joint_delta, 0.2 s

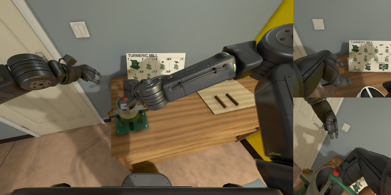R joints 112 21 -109 128 35 -59 111, 436 91 270, 20 36 -91, 86 39 34, 0, tips 18 37 67, 15 40 104, 5 37 62, -8 34 56, -19 33 50. L joints 100 79 -88 134 66 -55 99, 482 201 322, 22 -61 -76, -94 -34 0, 24, tips 13 -14 105, 12 -64 106, 5 -36 62, -8 -34 55, -18 -34 49. Torso joints 731. Base. Head 0 49. Camera 133 0 599, 66 0 -75, 0 -100 0

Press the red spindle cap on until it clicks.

R488493492492497504501501t500500500i499501500m500500500r500500500l500500501 L500498500495503501497500t500500500i500500500m500500500r500500500l500500500 T499 B500500500 E500500
